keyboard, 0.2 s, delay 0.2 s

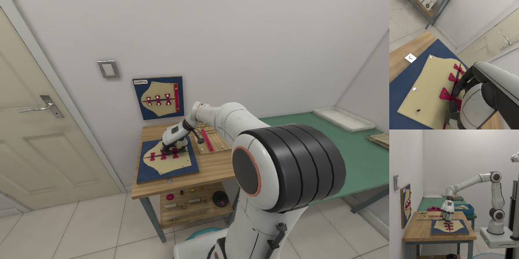R -109 533 504, -3 98 18, -99 0 -13, 5, tips 25 47 154, 26 83 156, 9 64 91, -15 61 80, -31 59 73. Base. Head -14 37. Camera 553, 0 60 80, 100 0 0

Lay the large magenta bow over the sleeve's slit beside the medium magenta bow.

> r4 w1 z10 thumb 1 -3 0 index 0 5 0 middle 1 0 1 ring 0 -1 6 little 0 -1 7
